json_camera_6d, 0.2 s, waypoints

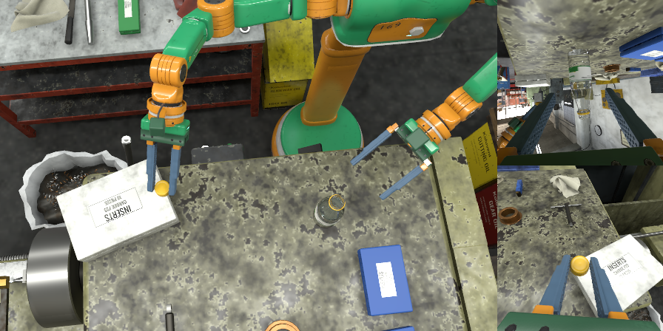R -167 41 928, -13 90 41, -98 -16 6, 31. L 251 25 987, -74 64 20, 60 77 -22, 80. Camera 1063, 1 -28 -96
{"right": {"position": [-0.167, 0.041, 0.928], "rotation": [-0.120, 0.393, -0.912, -0.985, -0.164, 0.059], "gripper": 0.031}, "left": {"position": [0.251, 0.025, 0.987], "rotation": [0.293, 0.048, 0.955, 0.601, 0.767, -0.224], "gripper": 0.080}}

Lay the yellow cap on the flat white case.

{"right": {"position": [-0.243, 0.044, 0.970], "rotation": [-0.310, 0.322, -0.895, -0.876, -0.461, 0.138], "gripper": 0.023}, "left": {"position": [0.259, 0.017, 0.984], "rotation": [0.300, 0.045, 0.953, 0.602, 0.766, -0.225], "gripper": 0.080}}
